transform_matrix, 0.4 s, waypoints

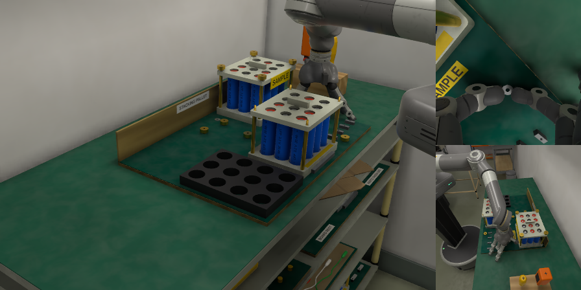R 674 -112 15, -1 0 -100, -37 -93 0, 8, tips 0 -18 158, 30 108 170, 0 14 160, -30 110 169. Base. Camera -394 843 623, 77 -45 -45, -50 -87 2
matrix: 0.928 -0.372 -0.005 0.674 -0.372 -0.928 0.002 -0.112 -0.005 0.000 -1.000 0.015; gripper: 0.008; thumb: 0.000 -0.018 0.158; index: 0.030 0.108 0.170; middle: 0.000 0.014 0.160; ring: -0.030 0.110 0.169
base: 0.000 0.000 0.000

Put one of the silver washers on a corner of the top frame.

matrix: 0.928 -0.374 -0.003 0.673 -0.374 -0.928 0.003 -0.109 -0.004 -0.002 -1.000 0.036; gripper: 0.000; thumb: 0.000 -0.015 0.156; index: 0.030 0.104 0.172; middle: 0.000 0.009 0.158; ring: -0.030 0.107 0.170
